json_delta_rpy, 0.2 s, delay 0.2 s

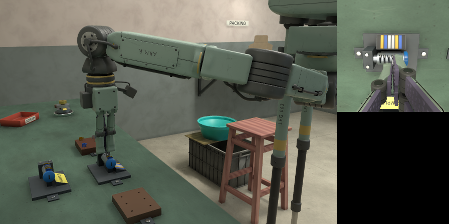R 758 -306 896, 0 0 -100, 32 95 0, 0. Camera 1151 274 1158, -71 -66 -25, -68 73 0

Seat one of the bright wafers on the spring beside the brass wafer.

{"arm": {"position": {"x": 0.0, "y": 0.0, "z": -3.6}}}
